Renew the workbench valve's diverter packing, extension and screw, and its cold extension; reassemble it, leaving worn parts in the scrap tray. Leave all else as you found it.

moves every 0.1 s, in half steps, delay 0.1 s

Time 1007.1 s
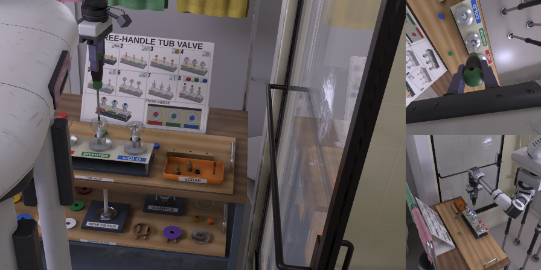C531 R440635556500600500460500408031e355603539

R498508501500616500500e499508503
R498508501500616500500e497502499
R499508503500616500500e498504501
R499508503500616500500e498504501
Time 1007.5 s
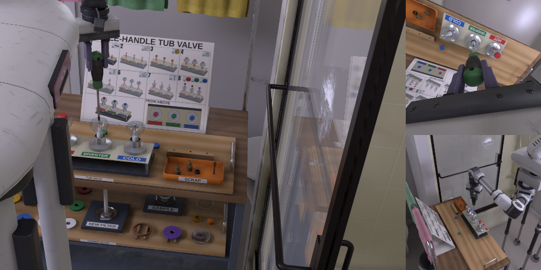C531 R440635555500600500405500470031e355604539

R500508500500616500500e498494496
R498508501500616500500e497502499
R498508501500610500500e496498497
R499508503500570500500e498496496
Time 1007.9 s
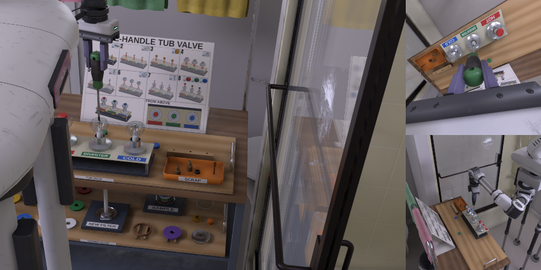C531 R440635555500600500409500542031e354603538

R499508503500526500500e499498498
hold
hold
R500496500501498502500
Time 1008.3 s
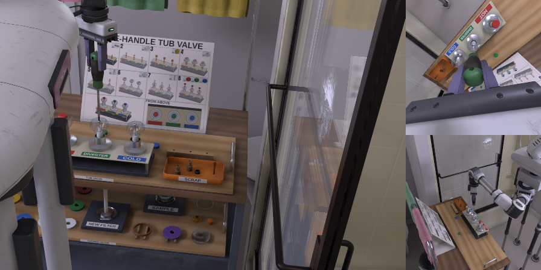C531 R440635555500600500420501560031e354603538

R500486500501486502500
R500486500501446502500
R502494499503406501500
R502500499502388499500e497460475
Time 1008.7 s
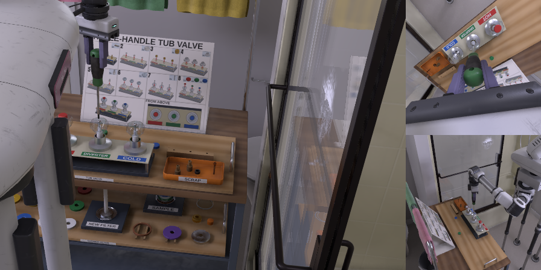C531 R440633556499600500407499535031e354599537

R501500502500384500500e497476484
R501500502500382500500e501496497
R501500502500382500500e500506504
R500502500500384500500e500500500
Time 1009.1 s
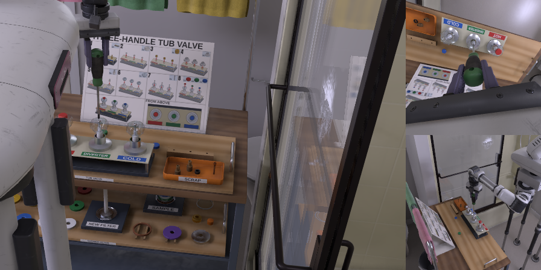C531 R440634556500600500412500452031e354594533

R500500500501384502500e500498500
R500500500501384502500e502506504
R501500502503382501500e500502500
R499502503502382499500e499498498
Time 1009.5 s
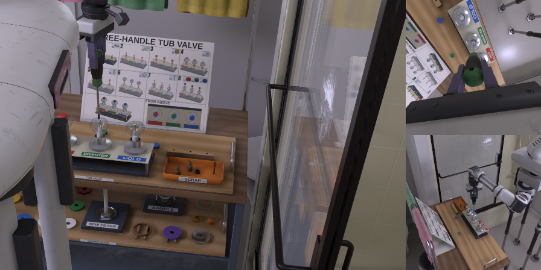C531 R440634556500600500480500402031e354594534

R498500501500384500500e499504503
R500500500500384500500e499506503
R500500500501382502500e499498498
R498500501501382502500e500500500
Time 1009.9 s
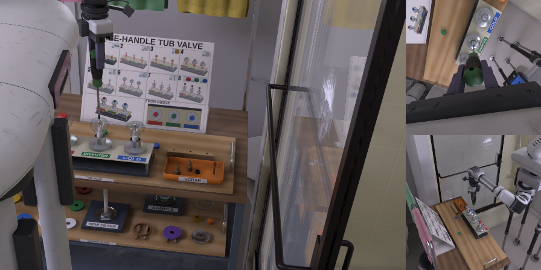C531 R440634556500600500571500429031e354594533

R497500499501384502500e499506503
R499502498501384502500e498496496
R500502500501382502500e498494496
R500500500503382501500e497498499
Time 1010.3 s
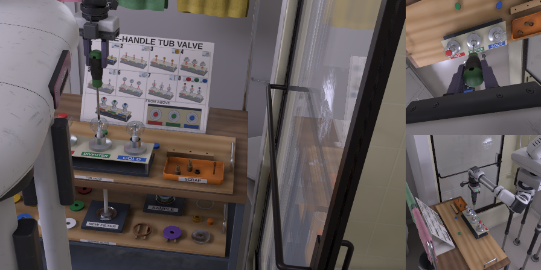C531 R439634556500600500600500497031e354594533

R499500498502382499500e496498497
R499500498500384500500e497502499
R500500500500392500500e501490493
R500502500500430500500
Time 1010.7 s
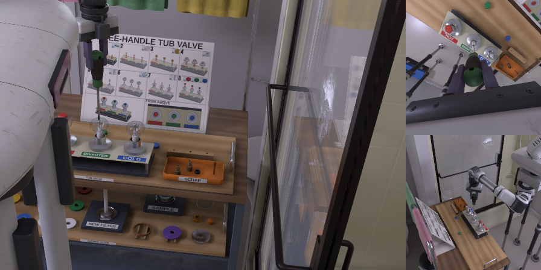C531 R440634556500600500560500580031e353593532

hold
R500504500500498500500
R501508502500506500500
R500510500500516500500
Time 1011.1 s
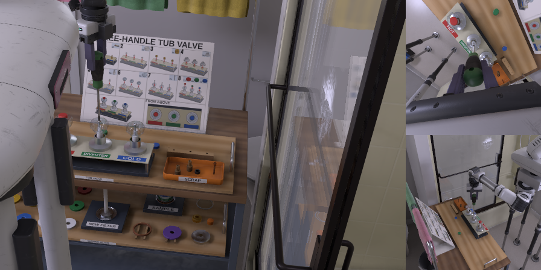C531 R439635556500600500551500586031e353593532

R500508500500532500500
R501508502500566500500
R499508503500598500500
R499508503499614498500e501544524
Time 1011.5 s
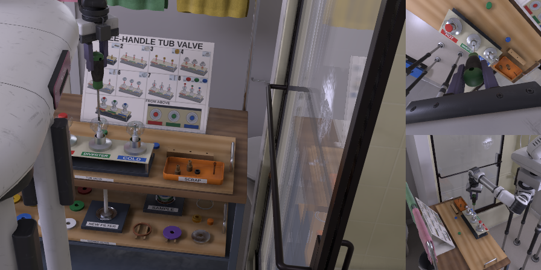C531 R440635556500600500578500563031e354596534

R499508503499616498500
R501508502500616500500e502524513
R501508502500616500500e503512505
R501508502500616500500e501504502
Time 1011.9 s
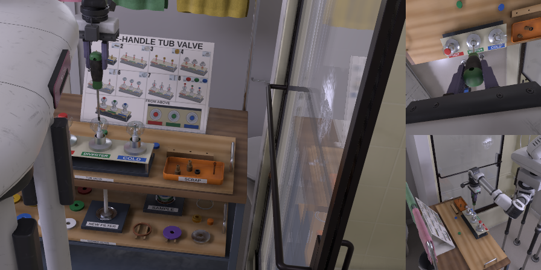C531 R440635556500600500599500483031e355603538

R501508502500616500500e498502501
R501508502500616500500e499506503
R501508502500616500500e497502499
R501508502499616498500e499508503
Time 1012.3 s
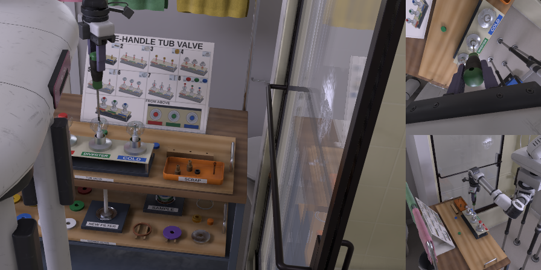C531 R440635556500600500552500415031e355603539

R498508501499616498500e497502499
R500508500500616500500e496494495
R500508500500616500500e498504501
R500508500500616500500e497502499
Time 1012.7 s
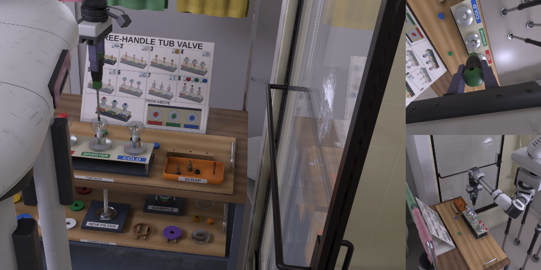C531 R440635556500600500470500405031e355603538

R498508501500616500500e498506501
R498508501500616500500e498506501
R498508501500618500500e498504501
R499508503498616501500e498502501
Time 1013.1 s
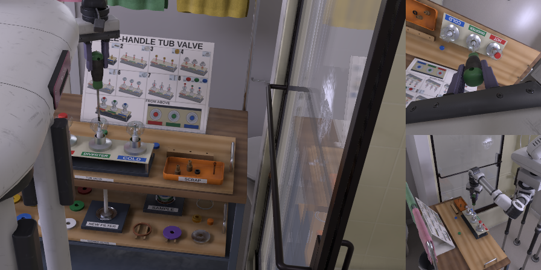C531 R440635555500600500408500460031e355604539

R499508503500616500500e498496496
R498508501500616500500e496498497
R498510501500608500500e497502499
R498510501500570500500e498504501
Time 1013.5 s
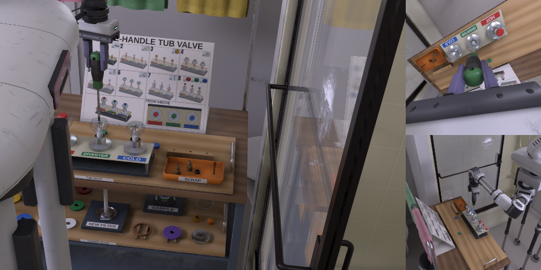C531 R440635555500600500409500542031e354603538

hold
hold
hold
R501496502501498502500
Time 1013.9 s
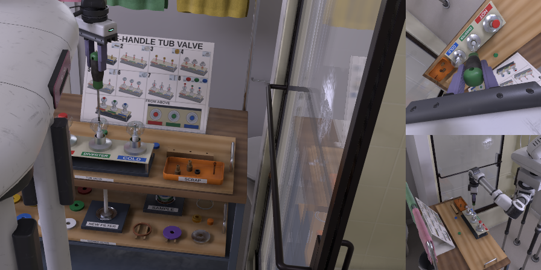C531 R440635555500600500420500560031e354603538

R501486502501486502500
R500486500501446502500
R499494498500406500500
R500500500502388499500
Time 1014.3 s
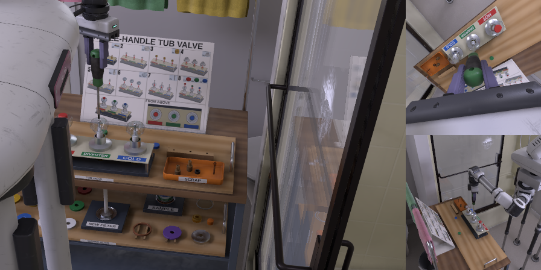C531 R440634555500600500403500525031e354597535

R501500502502384499500e498472483
R503500501500384500500e502496499
R503500501500384500500e504502503
R500500500501382502500e502498499
